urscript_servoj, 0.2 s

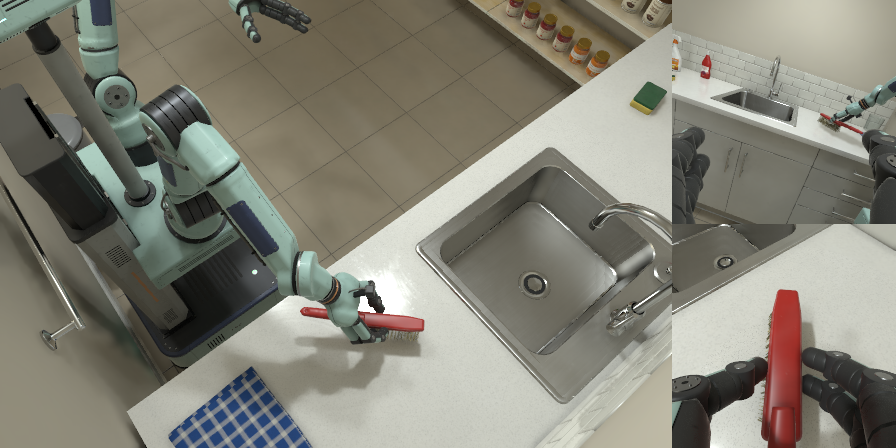R joints 95 -10 13 123 44 31 1, 231 -730 89, 42 -41 -81, -70 -72 0, 31, tips 0 -27 176, 15 27 178, -15 27 178. L joints 0 16 -5 120 49 85 -49, 510 27 235, 10 -99 -10, -93 -13 35, 152, tips 0 92 177, 15 -91 178, -15 -91 178. Torso joints 438. Camera -72 -977 1253, 29 38 -88, 79 -61 -1
servoj([1.6651, -0.1794, 0.2288, 2.1440, 0.7756, 0.5440, 0.0113]) # right
rq_move(203) # right
set_thumb([0.000, -0.027, 0.176]) # right
set_index([0.015, 0.027, 0.178]) # right
set_middle([-0.015, 0.027, 0.178]) # right
servoj([-0.0075, 0.2839, -0.0895, 2.0941, 0.8627, 1.4801, -0.8557]) # left
rq_move(0) # left
set_thumb([0.000, 0.092, 0.177]) # left
set_index([0.015, -0.091, 0.178]) # left
set_middle([-0.015, -0.091, 0.178]) # left
set_torso([0.438])

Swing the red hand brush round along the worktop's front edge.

servoj([1.6853, -0.2173, 0.2256, 2.1813, 0.8074, 0.6239, -0.1316]) # right
rq_move(228) # right
set_thumb([0.000, -0.016, 0.173]) # right
set_index([0.015, 0.019, 0.176]) # right
set_middle([-0.015, 0.018, 0.176]) # right
